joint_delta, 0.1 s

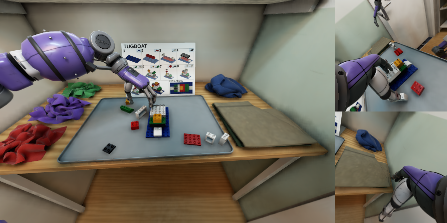R joints 132 78 -74 116 -105 83 -134, 513 -335 165, 0 0 -100, 99 -14 0, 96, tips 15 -12 123, 21 106 124, 4 106 125, -13 107 122. L joints 135 66 -92 91 125 -75 -57, 519 265 105, 0 -1 -100, -18 98 -1, 69, tips 15 -5 124, 24 -89 126, 6 -89 125, -10 -40 63. Torso joints 275. Base. Head 21 39. Camera 205 30 367, 72 27 -63, 35 -94 0

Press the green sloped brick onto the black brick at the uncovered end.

L473464520337522380326504t500502500i500499500m500498500r500500501 B500500500
